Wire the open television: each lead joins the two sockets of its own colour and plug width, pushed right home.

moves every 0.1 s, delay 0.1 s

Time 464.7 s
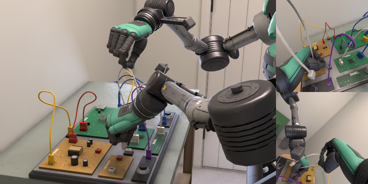C520 R493574475466587465463453420000t518538607i520551608m506544567r490541559l478541554e563586567 L495622478507593537598500481000t515457625i521449626m507456571r490460563l479461556e540564373

Lm500500497l500500498
Li498514494m500500497r500500497l500500498
Lm500500497l500500498
Lm500500497r500499497l500499498
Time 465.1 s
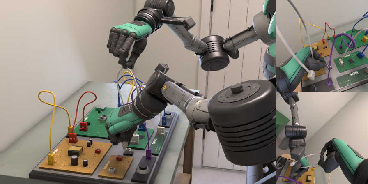C520 R493574475466587465463453420000t518538607i520551608m506544567r490541559l478541554e563586567 L495622478507593537598500481000t514457625i517448626m507456568r490460559l479460553e540564373

Lm500500497l500499498
Lm500500497
Lt502486495i502514495
L500499500t502495498i501506498m500501500r500500502l500500501
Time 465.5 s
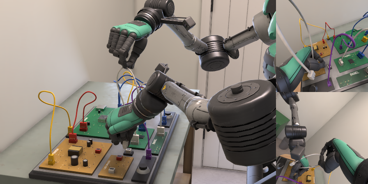C520 R493574475466587465463453420000t518538607i520551608m506544567r490541559l478541554e563586567 L495622478507593537598500481000t514457625i516448626m507455566r490459557l479459552e540564373

Lt501510500i499491500m500501505r500501506l500501503
R500499500 Lt501518499i498482500m500501508l501502507
Lt501517499i498481500
Lr500500502l500501504
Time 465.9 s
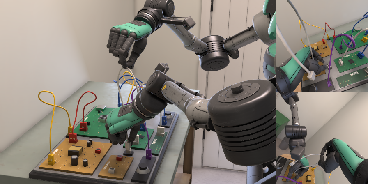C520 R493574475466587465463453420000t518538607i520551608m506544567r490541559l478541554e563586567 L495622478507593537598500481011t515472625i515435626m507457573r491460563l479461558e540564373

Li500495500r500500502l500500502
hold
Lr499500502
hold
